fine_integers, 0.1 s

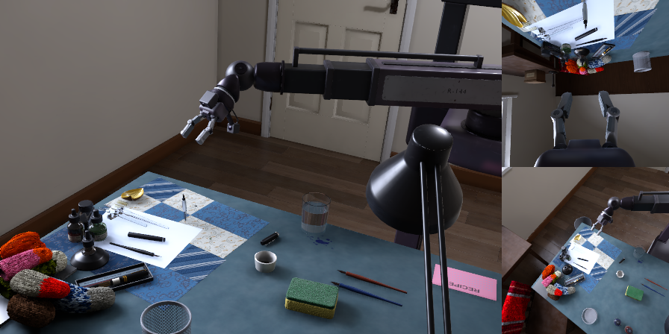R 494 -620 214, 79 -20 -59, 25 97 0, 40. Camera 1470 3 703, -81 -39 -44, -45 89 4
49389,-61986,21388,2820,21811,-1388,3952

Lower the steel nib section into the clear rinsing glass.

49371,-61988,18827,2783,21632,-1436,3893
